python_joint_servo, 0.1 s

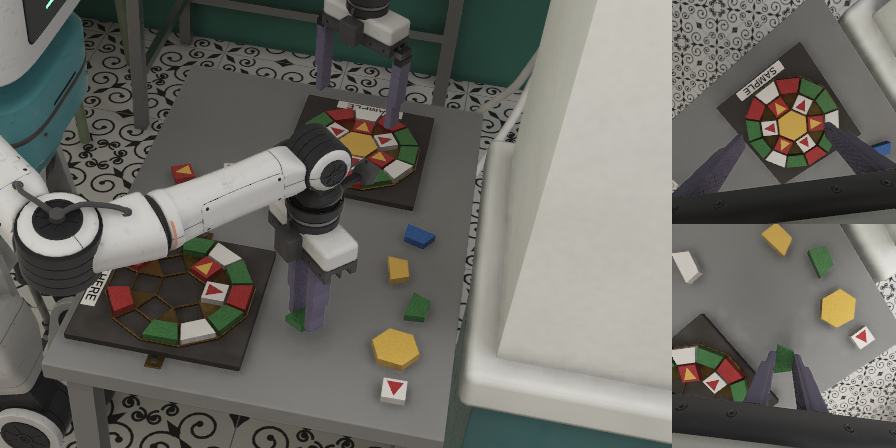R joints 77 37 -78 83 -101 93 0, 535 -218 904, 1 0 -100, 70 -72 1, 26. L joints 99 35 -103 84 98 -83 -73, 529 201 949, 0 0 -100, 87 -50 0, 128. Torso joints 382. Base. Camera 655 -1116 1896, -8 73 -68, 98 18 8
right.servo_j([1.343, 0.646, -1.359, 1.441, -1.767, 1.615, 0.001])
right.gripper.move(0.026)
left.servo_j([1.720, 0.616, -1.795, 1.459, 1.707, -1.453, -1.273])
left.gripper.move(0.128)
torso.move(0.382)
base.move(0.000, 0.000, 0.000)

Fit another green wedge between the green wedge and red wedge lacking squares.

right.servo_j([1.338, 0.760, -1.363, 1.649, -1.735, 1.630, -0.261])
right.gripper.move(0.016)
left.servo_j([1.720, 0.616, -1.795, 1.461, 1.706, -1.453, -1.272])
